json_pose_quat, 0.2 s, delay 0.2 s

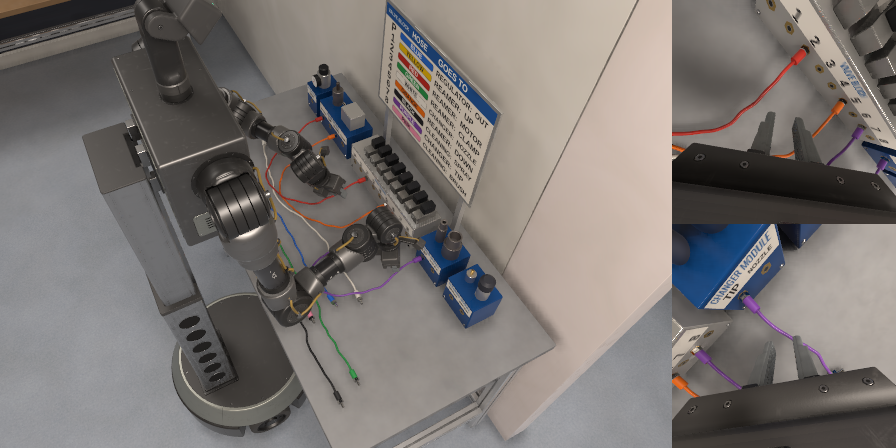R 473 -258 91, 22 -7 -97, -50 -86 -6, 26. L 444 43 93, 49 1 -87, 50 -82 27, 25. Base. Camera -50 -907 1437, 26 51 -82, 89 -45 0
{"right": {"position": [0.473, -0.258, 0.091], "rotation": [0.003, 0.958, -0.262, 0.118], "gripper": 0.026}, "left": {"position": [0.444, 0.043, 0.093], "rotation": [0.072, 0.923, 0.288, 0.245], "gripper": 0.025}, "base": [0.000, 0.000, 0.000]}

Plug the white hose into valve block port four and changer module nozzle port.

{"right": {"position": [0.436, -0.256, 0.085], "rotation": [0.018, 0.911, -0.395, 0.115]}, "left": {"position": [0.415, 0.152, 0.088], "rotation": [0.004, 0.873, 0.418, 0.252]}}
